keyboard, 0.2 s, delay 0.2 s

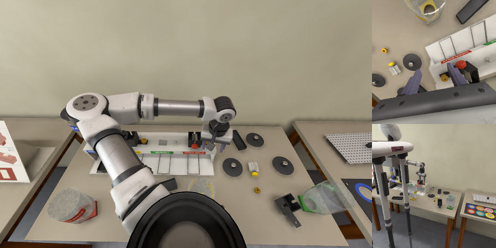R 114 521 323, 0 100 1, -98 -1 21, 63. Base. Head 1 49. Camera 735, 0 75 66, 100 0 0

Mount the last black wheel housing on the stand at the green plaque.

> d37 f12 s21 e8 z20
